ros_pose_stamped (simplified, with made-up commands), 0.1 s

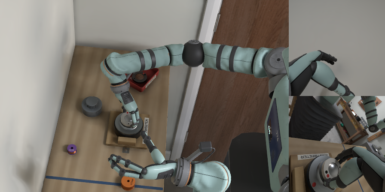R 532 -155 83, 1 1 -100, -59 81 1, 53, tips 13 8 105, 18 74 105, 3 74 105. L 517 249 528, 77 -62 14, -61 -78 -8, 81, tips 13 10 103, 18 -89 104, 3 -89 105. Base. Camera 511 818 1423, -1 -63 -78, -99 -8 8
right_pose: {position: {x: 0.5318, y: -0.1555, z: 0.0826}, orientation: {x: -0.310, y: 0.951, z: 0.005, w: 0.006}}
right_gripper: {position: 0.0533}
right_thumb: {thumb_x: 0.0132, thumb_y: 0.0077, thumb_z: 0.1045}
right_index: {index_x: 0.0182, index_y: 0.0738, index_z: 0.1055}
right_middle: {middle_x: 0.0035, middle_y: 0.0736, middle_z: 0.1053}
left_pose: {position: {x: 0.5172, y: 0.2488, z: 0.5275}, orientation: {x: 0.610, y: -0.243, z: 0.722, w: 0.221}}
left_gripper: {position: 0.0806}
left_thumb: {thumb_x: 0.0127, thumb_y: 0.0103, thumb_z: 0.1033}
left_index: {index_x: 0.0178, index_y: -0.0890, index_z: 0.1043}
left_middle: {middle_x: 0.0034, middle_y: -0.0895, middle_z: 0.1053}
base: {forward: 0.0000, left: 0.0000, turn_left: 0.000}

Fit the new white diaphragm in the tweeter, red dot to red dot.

right_pose: {position: {x: 0.5316, y: -0.1553, z: 0.0785}, orientation: {x: -0.311, y: 0.951, z: 0.005, w: 0.006}}
right_gripper: {position: 0.0385}
right_thumb: {thumb_x: 0.0139, thumb_y: 0.0199, thumb_z: 0.1034}
right_index: {index_x: 0.0177, index_y: 0.0661, index_z: 0.1055}
right_middle: {middle_x: 0.0037, middle_y: 0.0679, middle_z: 0.1049}
left_pose: {position: {x: 0.5173, y: 0.2491, z: 0.5274}, orientation: {x: 0.610, y: -0.243, z: 0.722, w: 0.221}}
base: {forward: 0.0001, left: -0.0001, turn_left: 0.000}
